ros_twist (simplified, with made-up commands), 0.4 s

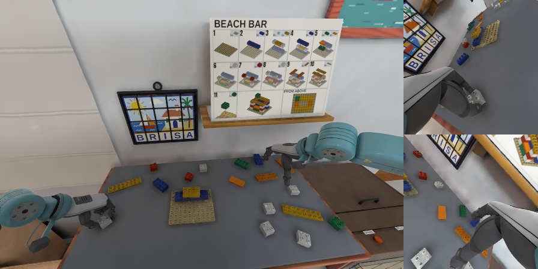R 447 -377 152, 0 0 -100, 100 0 0, 96, tips 15 -12 123, 21 106 124, 4 106 125. L 501 222 34, 0 0 -100, -56 83 1, 17, tips 15 -23 124, 15 -67 126, 7 -44 74. Base. Head -16 34. Camera 167 -24 547, 80 -23 -56, -28 -96 0

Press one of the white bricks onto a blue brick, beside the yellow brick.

right_twist: {linear: {x: 0.000, y: 0.000, z: 0.000}, angular: {x: 0.00, y: 0.00, z: 0.00}}
right_gripper: {position: 0.096}
right_thumb: {thumb_x: 0.000, thumb_y: 0.000, thumb_z: 0.000}
right_index: {index_x: 0.000, index_y: 0.000, index_z: 0.000}
right_middle: {middle_x: 0.000, middle_y: 0.000, middle_z: 0.000}
left_twist: {linear: {x: 0.000, y: -0.019, z: 0.015}, angular: {x: 0.00, y: 0.00, z: 0.04}}
left_gripper: {position: 0.001}
left_thumb: {thumb_x: 0.002, thumb_y: -0.047, thumb_z: -0.015}
left_index: {index_x: 0.006, index_y: 0.042, index_z: -0.017}
left_middle: {middle_x: 0.000, middle_y: 0.000, middle_z: -0.008}
cmd_vel: {linear: {x: 0.000, y: 0.000}, angular: {z: 0.000}}
head: {pan: 0.00, tilt: 0.00}
